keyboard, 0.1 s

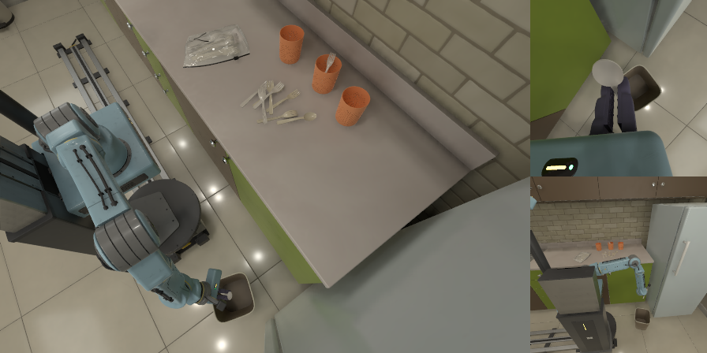R -141 970 -34, 67 74 -10, -16 1 -99, 6. Camera 1619, -1 92 39, 100 1 0

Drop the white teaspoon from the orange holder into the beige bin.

> a4 f30 s3 e1 x5
